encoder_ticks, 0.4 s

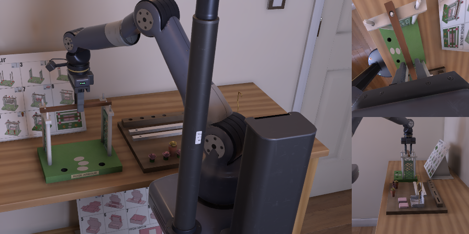R joints -32 49 64 0 68 -60, 532 291 204, 0 0 -100, 100 2 0, 26. Torso joints 567. Base. Camera -956 584 1021, 80 -34 -49, -35 -93 8
1689,2603,2773,2049,2817,1370,26,567,0,0,2048

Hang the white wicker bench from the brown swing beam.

1701,2571,2773,2049,2848,1358,26,567,0,0,2048
